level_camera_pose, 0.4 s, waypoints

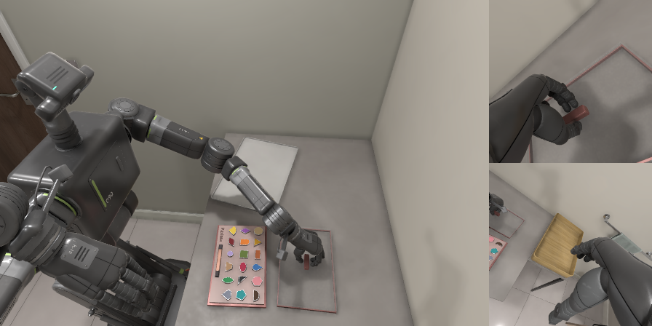R -232 521 247, 0 100 0, 98 0 -19, 96, tips 15 -12 123, 21 106 124, 4 106 125, -13 107 122, -28 104 102. L 166 981 536, 0 100 0, -99 0 13, 22, tips 15 -28 124, 24 -65 125, 7 -66 125, -10 -40 66, -21 -39 60. Base. Camera 1019, -3 70 71, 100 4 0
R442630312500600500598500481096t500500500i500500500m500500500r500500500l500500500 L541745384500600500401500513022t500500500i500500500m500500500r500500500l500500500 B500500500

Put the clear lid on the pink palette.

L541746384500600500401500512022t500499500i500501500m500501500l500499499 B500501500
